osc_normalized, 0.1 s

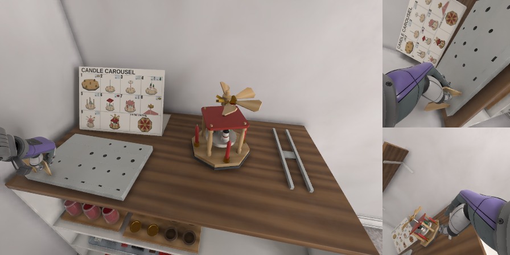R 437 -456 1020, 32 93 -18, 95 -33 1, 15, tips 15 26 125, 15 68 126, 7 43 74, -10 41 66. L 485 559 877, 0 43 -90, -100 7 4, 0, tips 15 -38 125, 24 -53 126, 6 -54 125, -10 -40 63. Base. Head 9 36. Camera 177 14 1314, 80 12 -59, 15 -99 0

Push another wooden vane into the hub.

[0.000, 0.000, 0.000, 0.000, 0.000, 0.000, 0.69, 0.000, 0.000, 0.000, 0.000, 0.000, 0.000, 0.000, 0.000, 0.000, 0.000, 0.000, 0.000, 0.000, 0.000, 0.006, 0.000, 0.000, 0.000, 1.00, 0.000, 0.000, 0.000, 0.000, 0.000, 0.000, 0.000, 0.000, 0.000, 0.000, 0.000, -0.008, 0.000, 0.000, 0.000, 0.000, 0.000]
